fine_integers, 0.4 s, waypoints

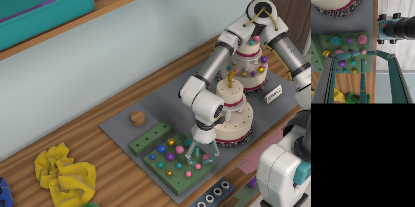R 318 73 105, 6 3 -100, -83 56 -3, 28, tips 0 -21 199, 18 10 200, -18 10 200. Camera -177 645 1158, 56 -44 -71, -65 -76 -4
31804,7267,10529,-14507,27105,-6,2816,0,-2058,19934,1764,1013,19970,-1775,1026,19973

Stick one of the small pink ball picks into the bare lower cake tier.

31841,7289,6812,-14506,27110,-13,2799,0,-2064,19931,1690,984,19962,-1762,1020,19902
